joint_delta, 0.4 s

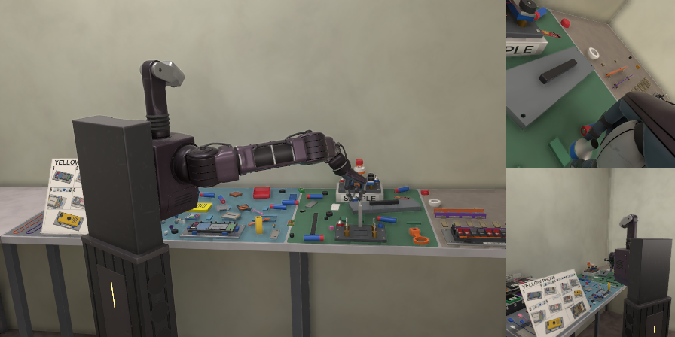R joints 96 38 -114 68 64 -64 83, 648 -292 87, 0 1 -100, 76 -66 -1, 10, tips 13 22 105, 13 52 106, 5 37 61, -8 34 54, -17 33 49. Torso joints 610. Base. Camera -849 -1157 669, 72 64 -26, 65 -75 -5

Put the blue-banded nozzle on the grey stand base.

R493567468437526502522496t500503499i500497499m500500501r500500500l500500501 T499 B500500500
